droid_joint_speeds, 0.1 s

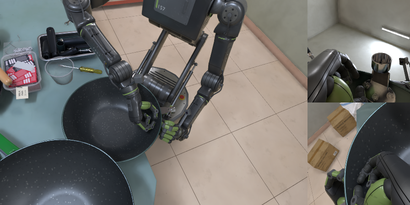R joints 80 12 -98 81 82 -28 90, 489 176 82, -37 78 -51, 91 18 -38, 0, tips 18 37 106, 19 57 108, 6 44 68, -10 42 61, -21 40 56. L joints 11 15 -14 61 2 75 89, 489 179 83, 34 -82 47, -46 -58 -68, 7, tips 17 -31 106, 18 -63 108, 6 -44 75, -10 -40 66, -21 -39 59. Torso joints 275. Camera 849 244 750, -53 -15 -83, -48 86 16

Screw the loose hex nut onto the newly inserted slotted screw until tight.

[-0.02, 0.03, 0.04, -0.01, 0.19, -0.04, -0.27, 0.95, 0.000, 0.000, 0.000, 0.000, 0.000, 0.000, 0.000, 0.000, 0.000, 0.002, -0.001, 0.012, -0.004, 0.000, 0.011, -0.05, -0.03, 0.04, 0.02, 0.01, 0.03, -0.08, 0.92, 0.000, 0.000, 0.000, 0.000, 0.000, 0.000, 0.000, 0.000, 0.000, 0.000, 0.000, 0.000, 0.000, 0.000, 0.000, 0.000]
